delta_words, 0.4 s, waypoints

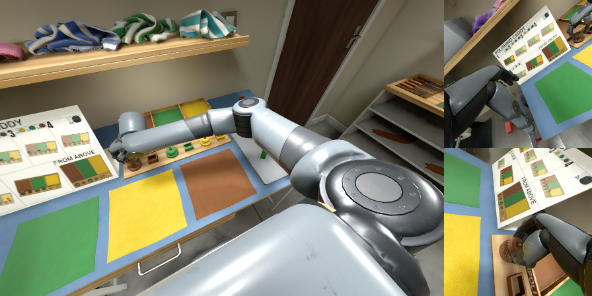R -377 508 337, 0 100 -1, -98 0 21, 34, tips 17 23 123, 26 73 124, 6 74 124, -14 43 56. L -628 285 -79, 0 100 1, 43 1 -90, 96, tips 17 13 122, 29 -106 123, 6 -107 125, -18 -107 121. Base. Head -26 52. Camera 1390, 0 78 62, 100 0 0

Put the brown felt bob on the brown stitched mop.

R down 10 near 1 close 15t501514497i499493499m500492498r500500500 L right 0 B500500500 E501500
